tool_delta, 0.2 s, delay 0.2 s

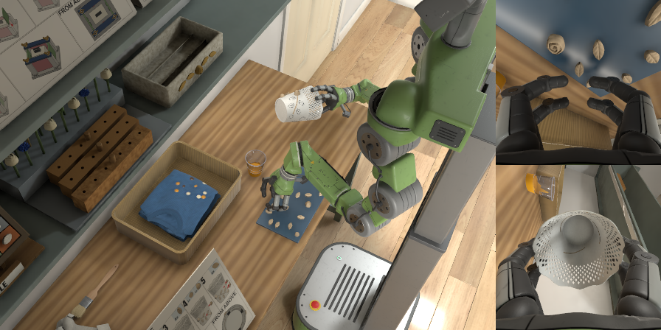R 273 1445 1433, -89 -14 -43, 23 -96 -17, 112, tips 18 -65 147, 18 64 147, -18 64 147, -18 -62 147. L 125 1573 1080, -33 94 -9, 26 0 -96, 27, tips 18 21 131, 18 -22 131, -18 -21 131, -18 22 131. Base. Camera 1606, 2 78 62, 100 -3 0

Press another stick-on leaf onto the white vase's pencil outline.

R500500500500500500485t500531503i502459501m502461501r502536501 L505501516501500504488t500496500i500508500m500508500r500492500 B500500500
